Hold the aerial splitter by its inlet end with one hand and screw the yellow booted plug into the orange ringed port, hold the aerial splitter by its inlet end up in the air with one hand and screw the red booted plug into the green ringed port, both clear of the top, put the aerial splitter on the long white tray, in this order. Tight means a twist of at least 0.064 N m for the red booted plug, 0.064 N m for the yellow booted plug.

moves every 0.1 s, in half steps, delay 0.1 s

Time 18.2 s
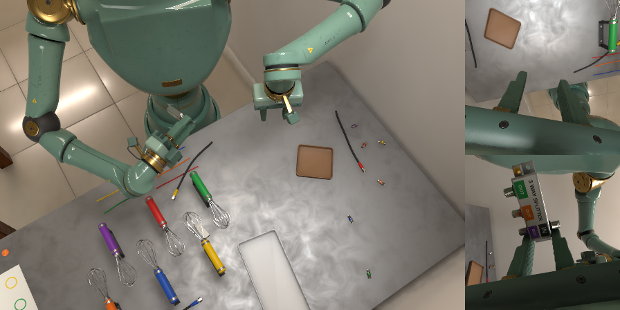C566 R467766392571482568478403498025e367763394 L518755388500600500400500494044e573694432

R474478409564552511500 L408558472499518502500
R467486405566552512500 L408558472499518502500
R462494402566550512500 L409558470499518502500
R454502402567550510500 L407560469497518501500
R447508403566550507500 L407558469497516501500
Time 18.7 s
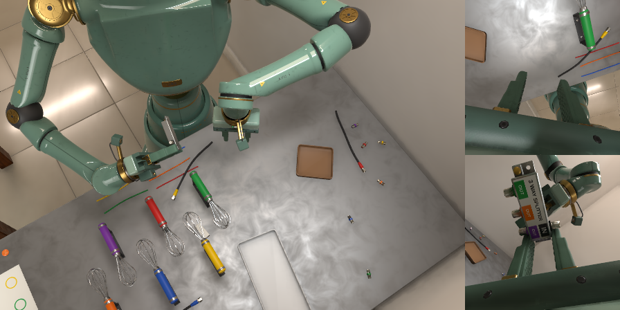C566 R459761368593467514477414454025e352767407 L494771381500600501401500510044e555701410

R439516407566548507500 L409558470497516501500
R434522409568548506500 L409558470499518502500
R427528415569548504500 L407560469499518502500
R424534424568546502500 L407560469497518501500
R428536437562540500500 L411564469498518499500
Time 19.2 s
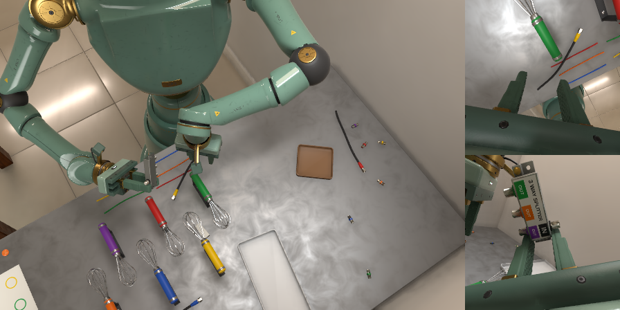C566 R443765345589480458454450427025e341766418 L469787373500600501403500526044e533713397

R436532448552534498500 L417568471498516499500
R448526461541528498500 L434582477497514501500
R461520473530522499500 L451592484497510501500
R480512486517512500500 L474592490
L491584497497502501500
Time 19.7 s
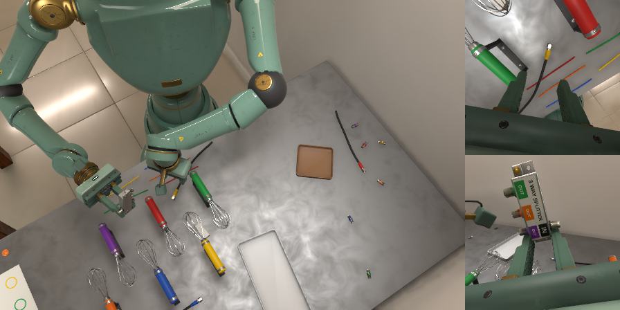C566 R429772334575500433435479427025e339766423 L452807368501600501407500537044e514730395

R498500499502502501500 L501568498
L503552499
L503528499
hold
hold
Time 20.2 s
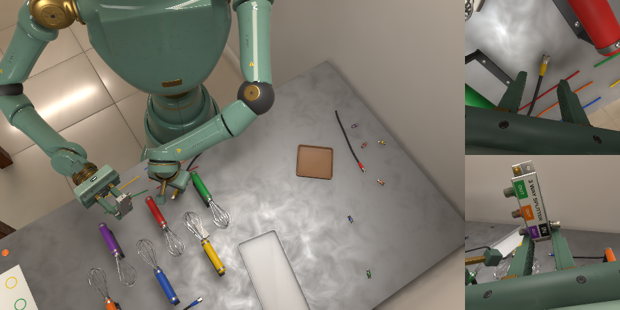C566 R429772334574501432434480428025e339767423 L451821367500600500407500537044e511738397

hold
hold
L497510497500500500480
L494524493
L494534493
L496536494
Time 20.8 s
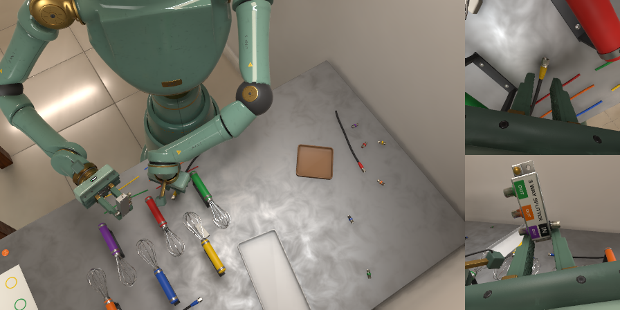C566 R429772334574502432434480428025e339767423 L450824366500600500407500537024e509741398

L497532497500500500500
L500524500
L502518501
L500514500
hold
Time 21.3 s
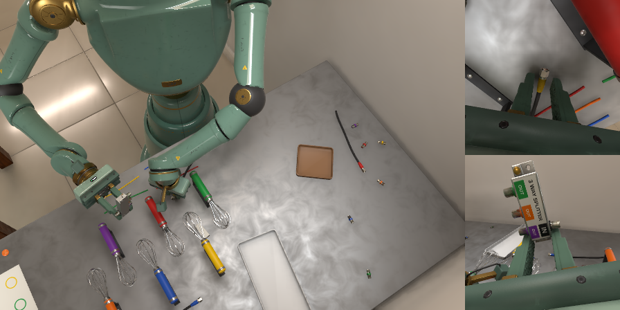C566 R429772334574501432434480428025e339767423 L450831365500600500407500537024e506745400

hold
hold
hold
L501500503500498500500
L501502503
L501504503500498500500
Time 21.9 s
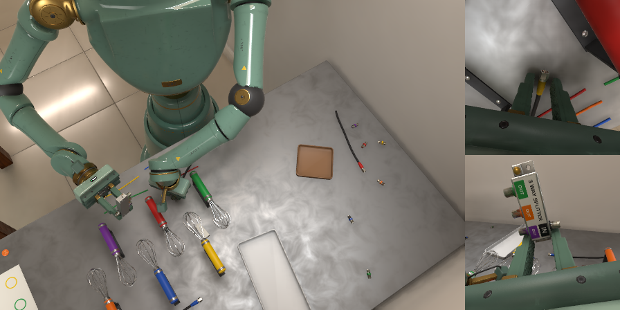C566 R429772334574501432434480428025e339767423 L450832365500600500407500537024e506745400

L499506502
hold
L500504500
L500500500
hold
hold
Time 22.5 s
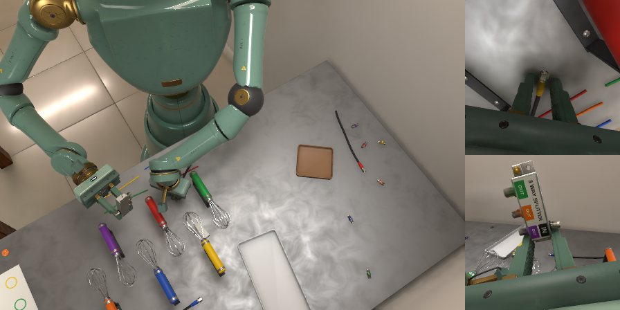C566 R429772334574501432434480428025e339767423 L450833366500600500407500536024e505746400

hold
hold
hold
L501498498
L501498496500500500476
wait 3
